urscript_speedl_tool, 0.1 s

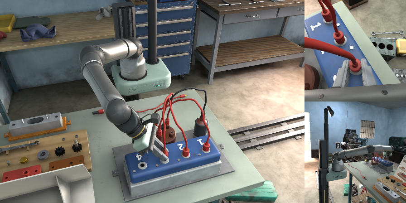R 35 663 563, 64 76 -10, -14 -1 -99, 21. Base. Camera 819, 0 61 79, 100 1 0

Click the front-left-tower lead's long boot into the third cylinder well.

speedl(in_tool([-0.026, 0.000, 0.030, 0.00, 0.00, 0.00]), a=5)
rq_move(255)
set_base([0.000, 0.000, 0.00])
